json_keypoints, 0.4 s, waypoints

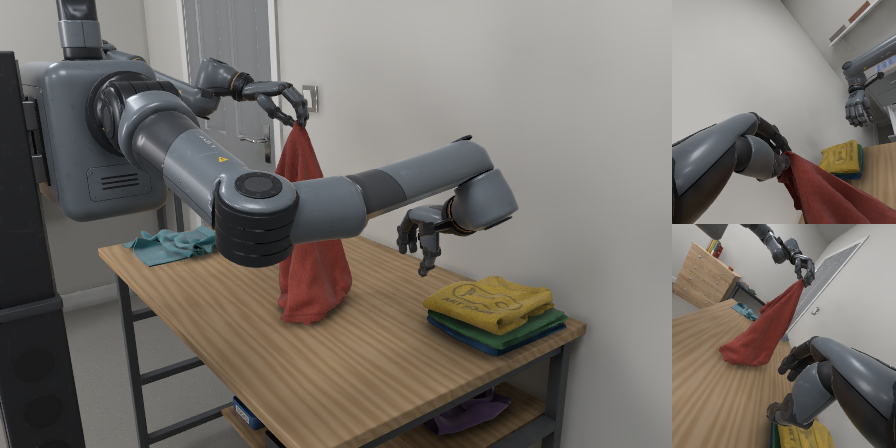R 470 -374 989, 9 37 -92, 23 89 38, 44, tips 17 17 124, 26 77 125, 6 77 124, -15 77 121. L 474 22 1186, 34 -43 -84, -52 66 -54, 0, tips 18 -52 121, 25 -67 123, 6 -61 126, -14 -59 121. Base. Camera -201 -1061 1335, 56 78 -29, 81 -59 -2
{"right": {"points": [459.2, -418.7, 1099.5, 462.6, -402.4, 976.5, 477.6, -345.5, 1000.9], "thumb": [17.1, 16.8, 123.8], "index": [26.3, 77.0, 124.7], "middle": [5.6, 77.0, 124.5], "ring": [-15.3, 77.4, 120.8]}, "left": {"points": [433.4, 73.3, 1286.4, 468.7, 28.7, 1180.3, 479.1, 15.5, 1191.1], "thumb": [17.7, -51.7, 120.9], "index": [25.3, -66.6, 123.3], "middle": [5.6, -61.3, 126.1], "ring": [-13.7, -59.3, 121.2]}, "base": [0.0, 0.0, 0.000]}

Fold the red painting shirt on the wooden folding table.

{"right": {"points": [456.1, -415.8, 1095.8, 460.4, -395.1, 973.5, 474.9, -339.3, 999.9], "thumb": [17.1, 17.0, 123.9], "index": [26.4, 77.3, 124.7], "middle": [5.6, 77.5, 124.4], "ring": [-15.1, 77.5, 120.8]}, "left": {"points": [433.0, 92.0, 1300.0, 470.5, 44.5, 1196.0, 480.9, 31.8, 1207.4], "thumb": [22.9, -82.4, 100.4], "index": [23.8, -50.7, 118.1], "middle": [5.6, -44.0, 117.9], "ring": [-13.7, -59.8, 121.2]}, "base": [-0.1, 0.0, -0.001]}
